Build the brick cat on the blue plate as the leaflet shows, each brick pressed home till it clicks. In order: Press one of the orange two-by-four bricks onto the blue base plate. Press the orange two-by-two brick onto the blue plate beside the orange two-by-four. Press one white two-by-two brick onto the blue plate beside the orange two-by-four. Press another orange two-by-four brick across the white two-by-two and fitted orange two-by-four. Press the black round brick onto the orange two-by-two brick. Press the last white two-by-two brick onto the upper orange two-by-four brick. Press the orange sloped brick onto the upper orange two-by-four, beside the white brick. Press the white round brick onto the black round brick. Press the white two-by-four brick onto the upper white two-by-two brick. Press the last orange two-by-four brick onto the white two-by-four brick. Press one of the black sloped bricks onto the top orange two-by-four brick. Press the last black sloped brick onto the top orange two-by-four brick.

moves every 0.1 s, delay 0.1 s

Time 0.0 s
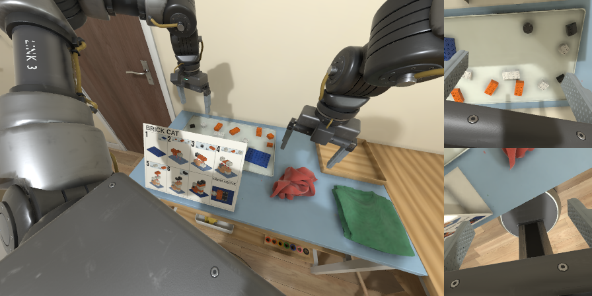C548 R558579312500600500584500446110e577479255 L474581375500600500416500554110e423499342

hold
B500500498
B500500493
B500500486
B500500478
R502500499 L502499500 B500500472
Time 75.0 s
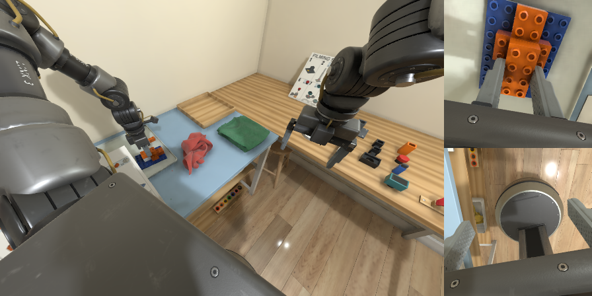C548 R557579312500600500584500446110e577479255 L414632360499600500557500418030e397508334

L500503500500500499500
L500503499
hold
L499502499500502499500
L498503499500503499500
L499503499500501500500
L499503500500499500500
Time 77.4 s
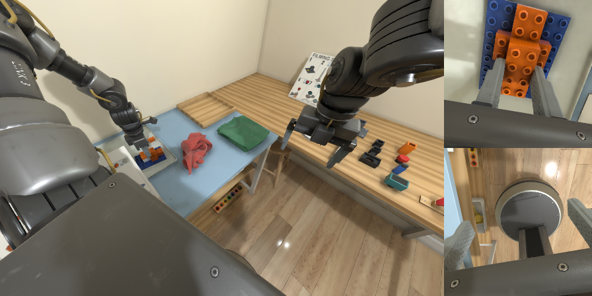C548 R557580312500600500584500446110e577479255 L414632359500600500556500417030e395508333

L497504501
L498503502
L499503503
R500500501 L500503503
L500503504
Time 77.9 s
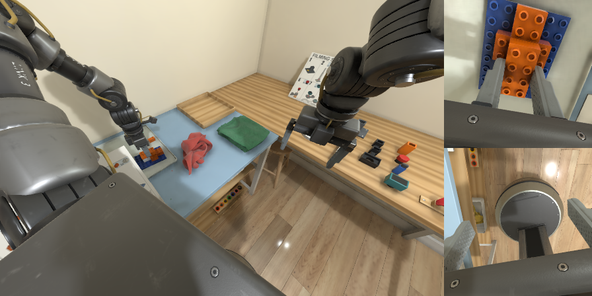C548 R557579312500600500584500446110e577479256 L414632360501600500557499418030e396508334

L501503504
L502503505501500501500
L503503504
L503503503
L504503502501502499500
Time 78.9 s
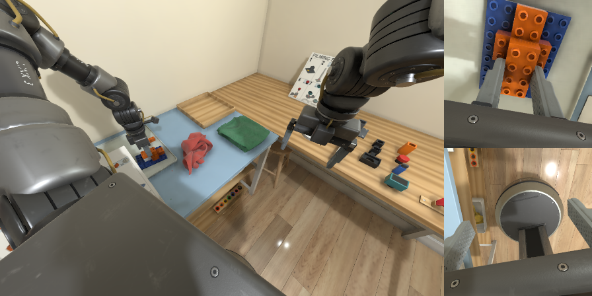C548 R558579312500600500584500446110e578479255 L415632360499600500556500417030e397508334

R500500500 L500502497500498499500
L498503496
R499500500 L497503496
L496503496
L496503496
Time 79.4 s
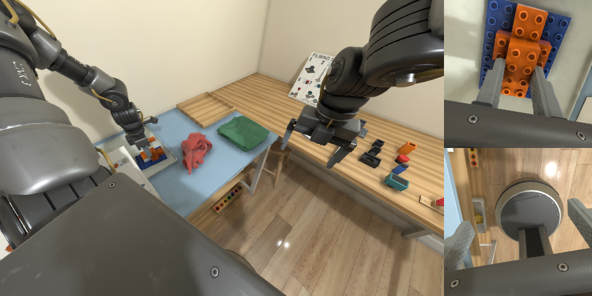C548 R557580312500600500584500446110e577479255 L414632359500600501557501418030e396508333

L496503497499501500500
hold
L497503498
hold
hold
L497507498499501500500
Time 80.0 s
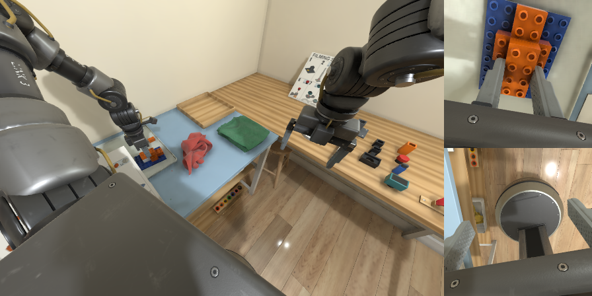C548 R557580312500600500584500446110e577479255 L414632359500600500557500418030e395508333

L497511498499502500500
L497515498
L498517498
hold
L497516498
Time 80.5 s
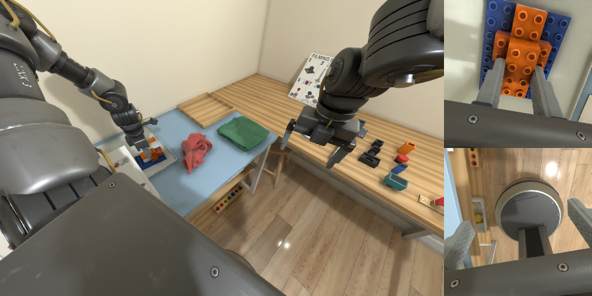C548 R557580313500600500584500446110e577479257 L414633360500600501556501417030e395509335

R499500503 L498510498
R499500503 L498505498
L498504498
hold
hold
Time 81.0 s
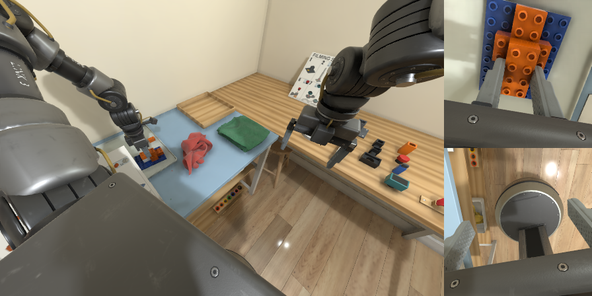C548 R557579312500600500584500446110e577479255 L414632359500600501556501417030e395508333

hold
L499501500500500500500
hold
hold
hold
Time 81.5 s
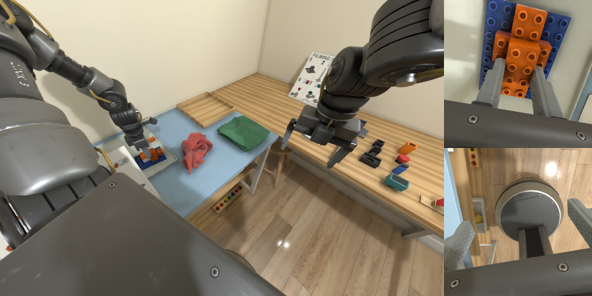C548 R557579312500600500584500446110e577479255 L414632359500600501556501417030e395508333

L500500500
hold
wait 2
L500500500500500500516
hold
hold
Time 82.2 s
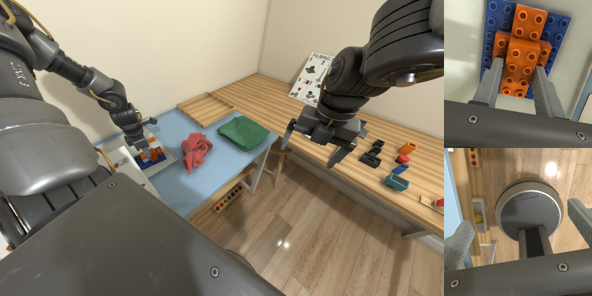C548 R558579312500600500584500446110e577479255 L414632359500600501556501417046e395508333

hold
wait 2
L499493497499501500500
L496485494
L490482488499500500500
L485483479499499500500
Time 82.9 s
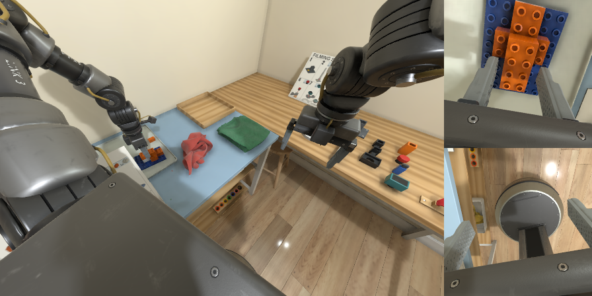C548 R558579312500600500584500446110e578479255 L413628357500600500555500416046e395504329

L477486469500498500500
L471490461500498501500
L467495455500498501500e487485469
L465498453500498500500e487487469
L465500453499498500500
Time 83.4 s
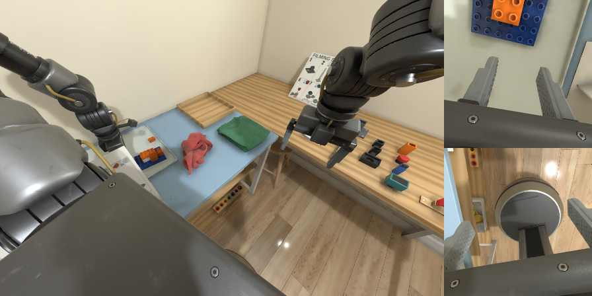C548 R558579312500600500584500446110e578479255 L399623338500600500558500418046e387495313

L465502452499498500500
L465505453500497500500
L465507452
L465508452499498501500
L466508454499498501500
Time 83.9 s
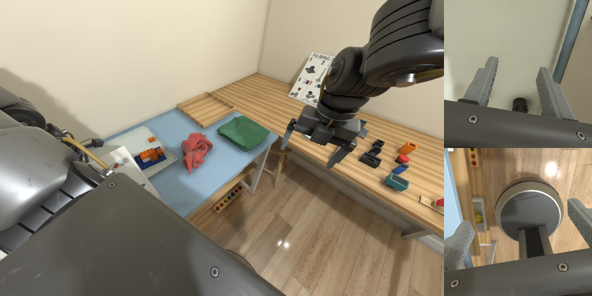C548 R558579312500600500584500446110e578479255 L380625313500600500561500421046e379495296

L470507460499498500500
L475507466500498500500
L482506476
L490505485
L496503493
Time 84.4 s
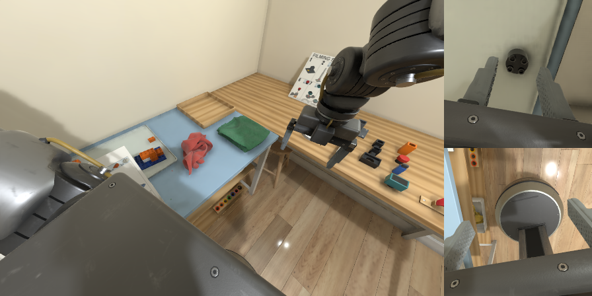C548 R558579312500600500584500446110e578479255 L367629295500600500563500422046e374497288

hold
hold
hold
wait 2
L499500500
hold
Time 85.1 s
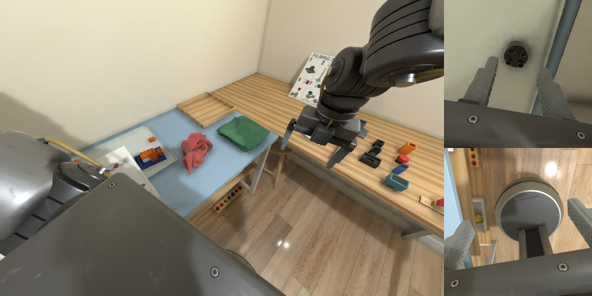C548 R558579312500600500584500446110e578479255 L366630294500600500563500422046e373498287

hold
hold
L500505500
L500510500
L499515501
L500517502
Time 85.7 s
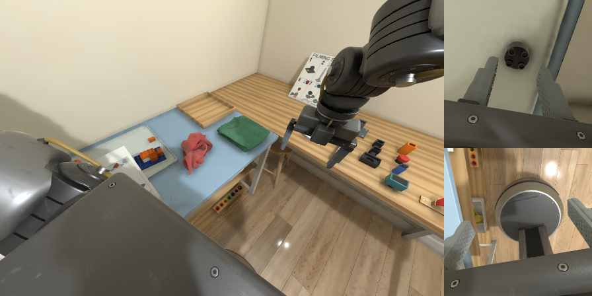C548 R557579312500600500584500446110e577479255 L365633294500600500563500422046e371501289

L500515501500501500500
L500512500
L500507500
hold
hold
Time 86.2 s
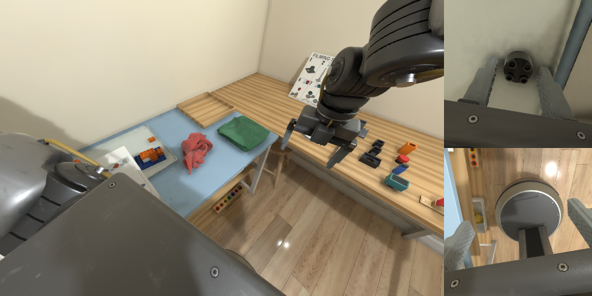C548 R558579312500600500584500446110e578479255 L365639294500600499562500422046e369506291

L500500500500500500460
L500500500500500500460
L500500500500500500460
L500500500500500500462
hold
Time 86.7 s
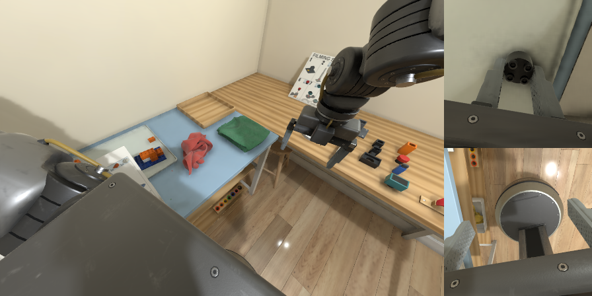C548 R558579312500600500584500446110e578479255 L365639295500600499562500422030e368506291

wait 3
L504490504
L509481511
L517477520500501500500
L525478529
L532481538500501500500
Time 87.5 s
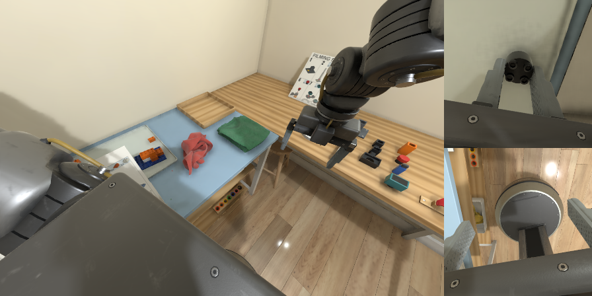C548 R558579312500600500584500446110e577479255 L370632301500600500562500421030e374498293

L537484545500502500500
L540487548
L540489548500502500500
L541492548
L540494548e518503532
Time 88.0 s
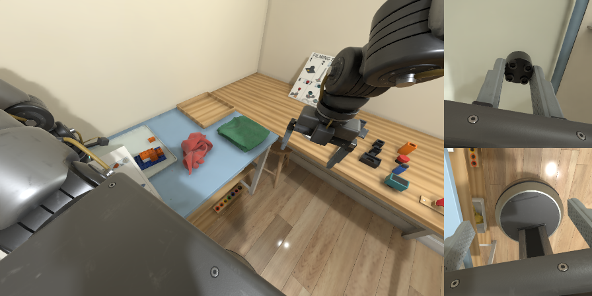C548 R558579312500600500584500446110e577479255 L391624325499600499560500420030e383495307

L540497548501502499500e519506534
L540499549
L541500549501502500500
L539501547501502500500
L535503541e524511531
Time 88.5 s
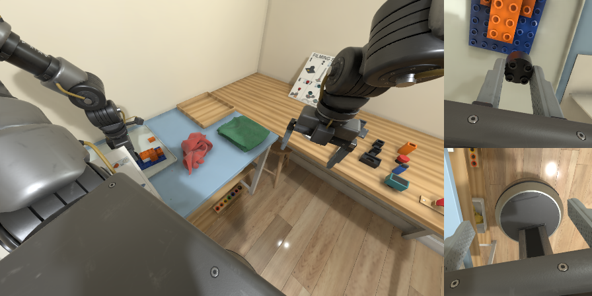C548 R558579312500600500584500446110e577479255 L412623351499600499557500418030e394501326

L530505535500501499500
L521505524
L512505514
L505503506
L502500502501501500500
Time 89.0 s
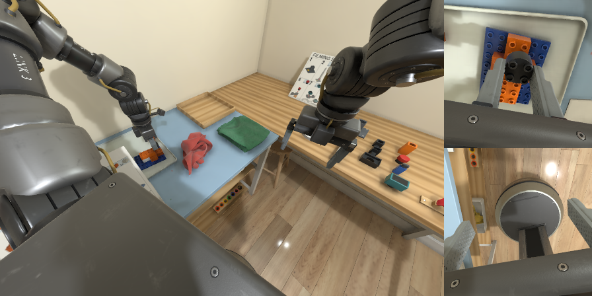C548 R557579312500600500584500446110e577479255 L423626365500600499556499417030e402505335

hold
hold
L500502500
L500504501
L500507501
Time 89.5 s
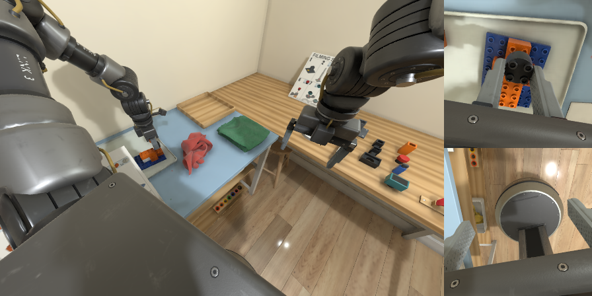C548 R558579312500600500584500446110e577479255 L424626365500600500556500417030e402505336

L500509500
L499509499
L499507499
L499505499
L500504500
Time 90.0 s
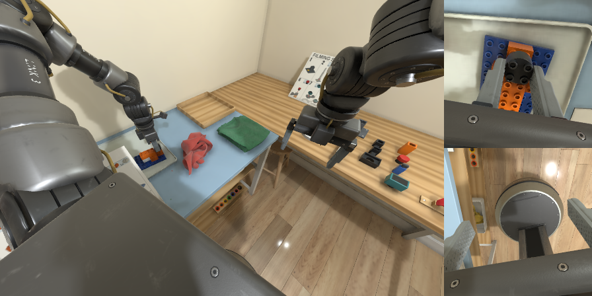C548 R558579312500600500584500446110e578479255 L423630365500600500556500417030e402508338

L500504500
L500505500
L500506500
L500507500
L500510500
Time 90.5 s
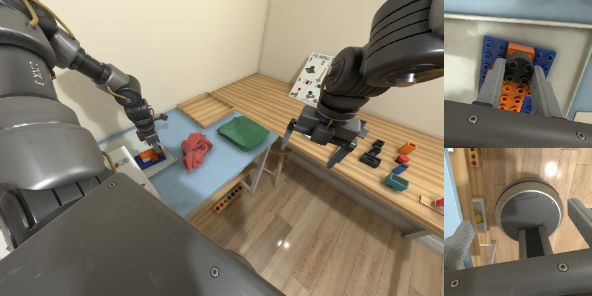C548 R558579312500600500584500446110e577479256 L423632365500600500556500417030e402510339

L500510500
hold
hold
L500504499
L500500499
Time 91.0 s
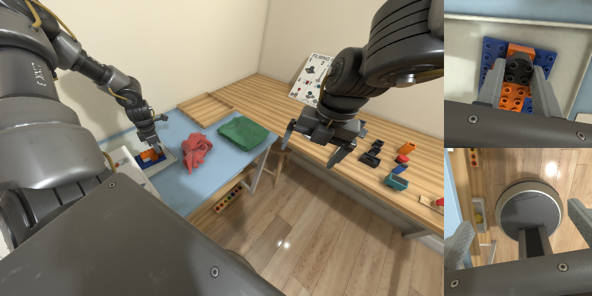C548 R557580313500600500584500446110e577479256 L423633366500600500556500417030e402510339

hold
hold
hold
L500499500
L500499500500500500516
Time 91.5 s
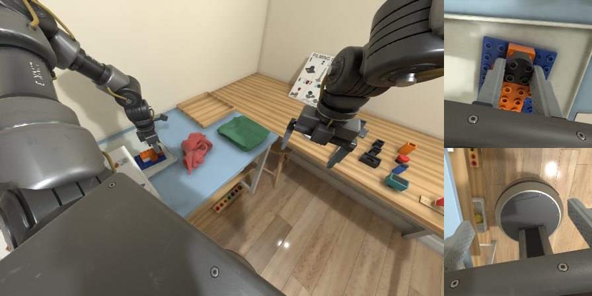C548 R558579312500600500584500446110e577479255 L423633365500600500556500417030e401510339

hold
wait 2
L500500500
hold
hold
L500498500
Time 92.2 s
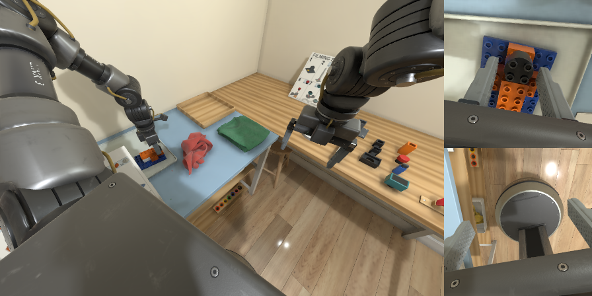C548 R558579312500600500584500446110e578479255 L423633365500600500556500417046e402510338

L498489499500499500500
L495480498500498500500
L486477494500496500500
L475480490500493500500
L462485486500489500500e479486472
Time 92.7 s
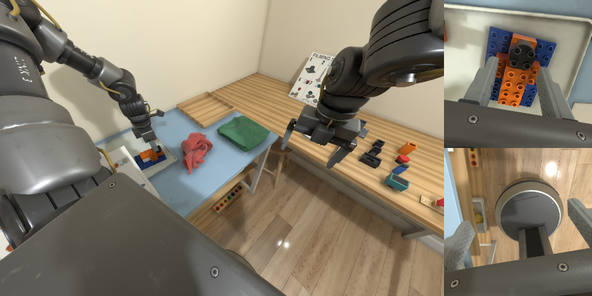C548 R557579312500600500584500446110e577479255 L419625363500600500559500420046e397503331

L451489482499487500500e477488470
L444492480499485500500e477491468
L442495478500483500500e478493469
L442498478500483500500
L441500478500484501500
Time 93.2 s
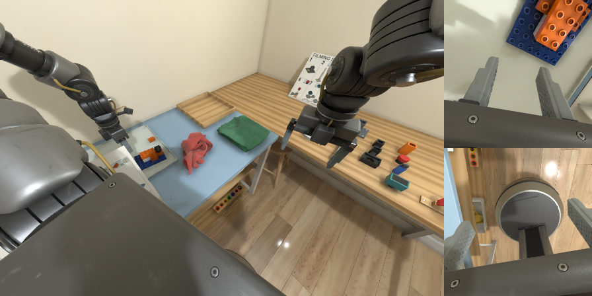C548 R558579312500600500584500446110e578479255 L392620353501600500579499438046e385499314

L440503478500484501500
L441504478500483501500
L441505477499483500500
L441506478500484500500
L441507478500484501500
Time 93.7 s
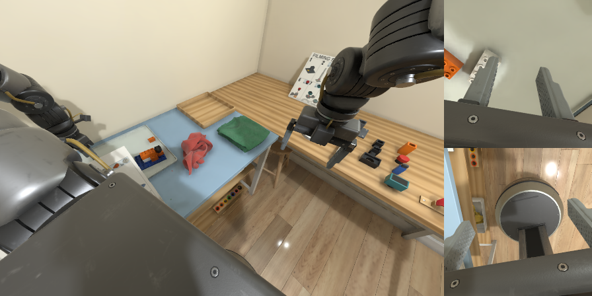C548 R558580312500600500584500446110e578479255 L360622341501600500594499465046e376503304

L442508478500483501500
L442509479500483501500
L442509479500484501500
L449508481500486501500
L459508484500489500500
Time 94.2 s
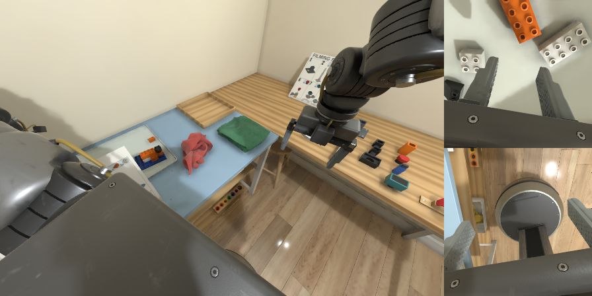C548 R558580312500600500584500446110e578479255 L329627330500600500600500495046e368514300

L471507489500492500500
L483505494500495501500
L493502497
L498500499
hold
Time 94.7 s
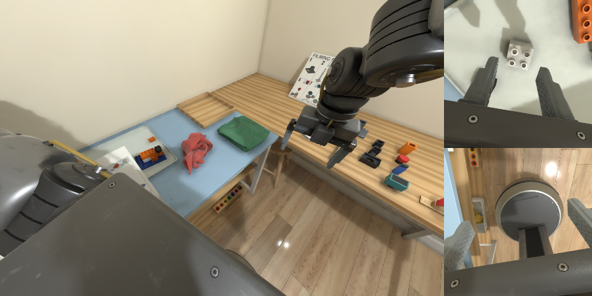C548 R558580312500600500584500446110e578479255 L317629326500600500600500506046e365520299

hold
L500506500
L501511500
L502515501
L501516502
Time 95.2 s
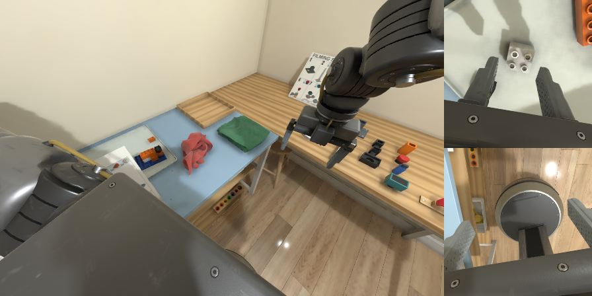C548 R558580312500600500584500446110e578479255 L318634326500600500600500505046e364522300

L501515501
L501512500
L501507500
hold
L500500500
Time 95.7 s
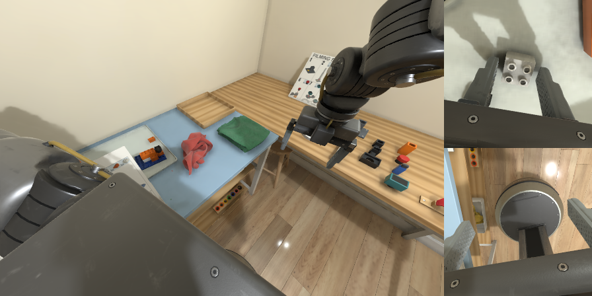C548 R558580312500600500584500446110e578479255 L318639326500600500600500505046e363526301

L500500500500500500460
L500500500500500500460
L500499500500500500460
L500499500500500500460
L501499499500500500469
hold
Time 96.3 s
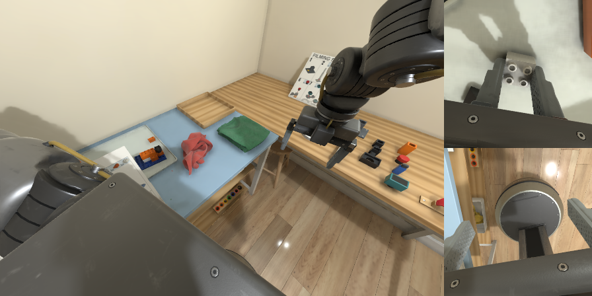C548 R558580312500600500584500446110e578479255 L318639326500600500600500505030e363526301

L500500500
hold
hold
hold
L505490501
L512481504500498500500
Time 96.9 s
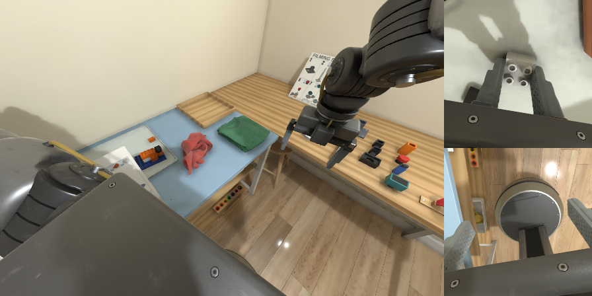C548 R558580312500600500584500446110e578479255 L318639327500600500600500505030e364525301

L524479507500496500500
L535482511500494500500
L545485514500493500500
L552486517500492499500
L555487518500491499500
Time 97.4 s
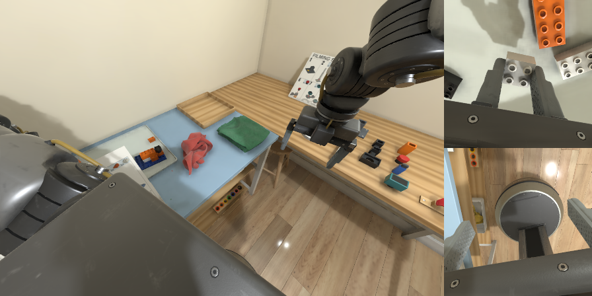C548 R558580312500600500584500446110e577479255 L335629332499600500599501515030e369511299

L555488518500490500500
L555490517500491500500e506490501
L556491518500491499500
L556492518500491499500
L555494518499491500500
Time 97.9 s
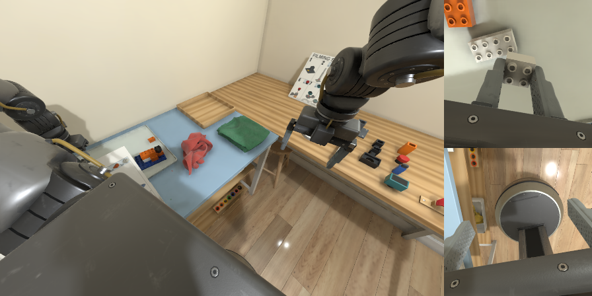C548 R558580312500600500584500446110e577479255 L365624342500600500595500532030e372506301

L555496518499491500500
L556497518500491499500
L556498518500490499500
L554500517500491499500
L548503515500492500500
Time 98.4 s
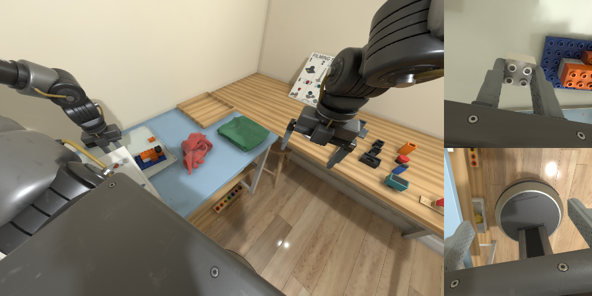C548 R558580312500600500584500446110e578479255 L394622351500600500588500548030e375510312

L540504513500493500500
L528505509500495500500
L517505505
L508504502501499499500
hold
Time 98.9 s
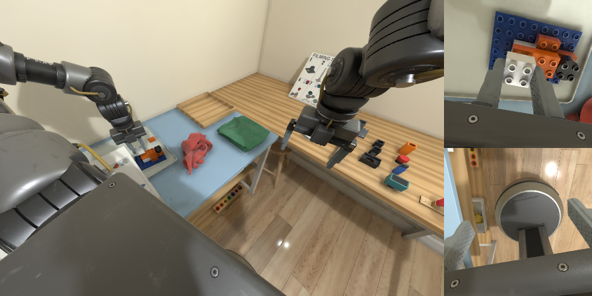C548 R558580312500600500584500446110e577479255 L410624356500600500583500555030e377517320

hold
hold
L501502501
L502504501
L501505500
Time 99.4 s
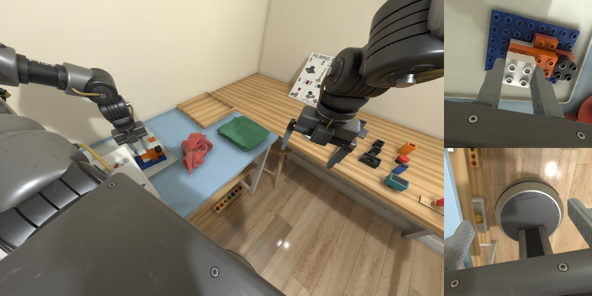C548 R558580312500600500584500446110e577479255 L411625357500600500583500556030e377519320

L500505500
L499505500
L500505500
L500506499
L500508500
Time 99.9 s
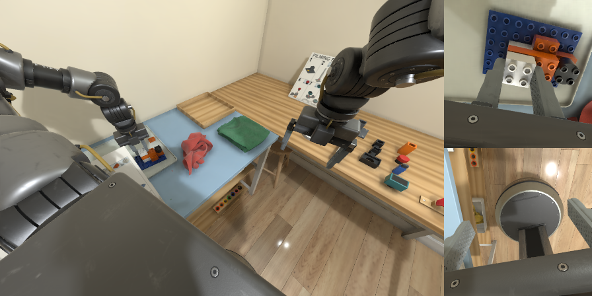C548 R558580312500600500584500446110e577479255 L411627357500600500583500556030e377520321

L500510500
L500509500499500500500
hold
hold
L500505499
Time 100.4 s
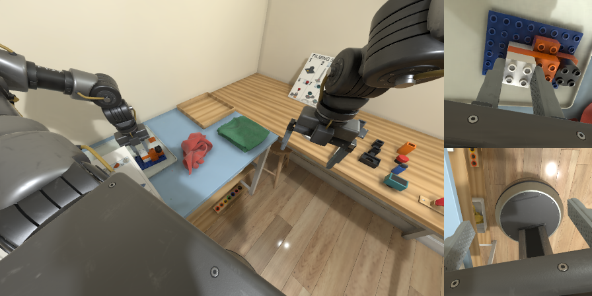C548 R557580313500600500584500446110e577479256 L411628357500600500583500556030e376522322

L500501499
L500500499
hold
hold
hold
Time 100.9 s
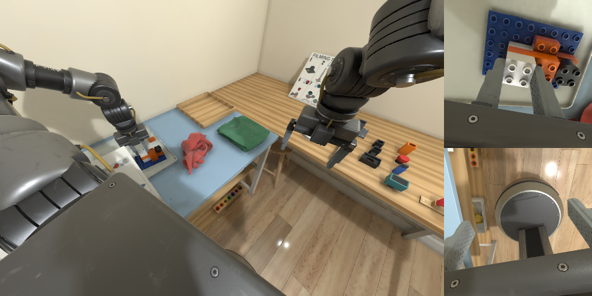C548 R558580312500600500584500446110e578479255 L411628357500600500583500556030e377521321

L500500500500500500516
hold
hold
hold
hold
hold
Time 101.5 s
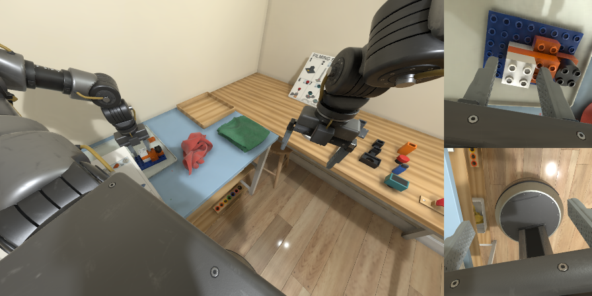C548 R558580312500600500584500446110e578479255 L411628357500600500583500556046e377521321

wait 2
L500490502
L500481505
L499480513500499500500
L497486521500497500500e509493506
L495495531499496500500
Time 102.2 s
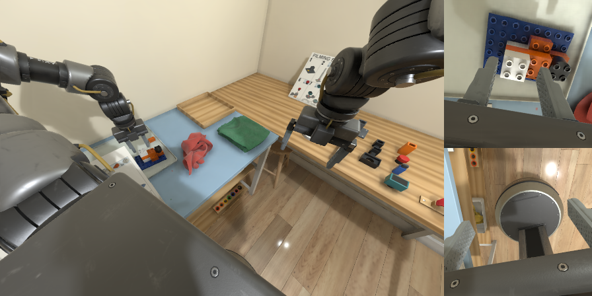C548 R557580312500600500584500446110e577479256 L410621361500600500582500557046e379516322

L494502539500495500500
L494508543500495500500
L494512543500495500500
L495514538500495500500
L496514532501496500500
